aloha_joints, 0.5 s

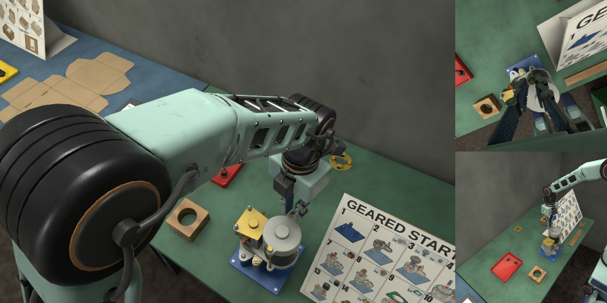R joints -1 20 -5 109 2 52 6, 477 -28 1070, -1 0 -100, -20 -98 0, 16. Torso joints 442. Base. Camera 163 -159 1719, 45 42 -79, 58 -81 -10
[-0.009, 0.352, -0.089, 1.898, 0.044, 0.902, 0.099, 0.12, 0.442, 0.000, 0.000, 0.000]

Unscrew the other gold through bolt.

[-0.204, 0.367, -0.317, 1.895, 0.138, 0.910, 1.216, 0.12, 0.442, 0.000, 0.000, 0.000]
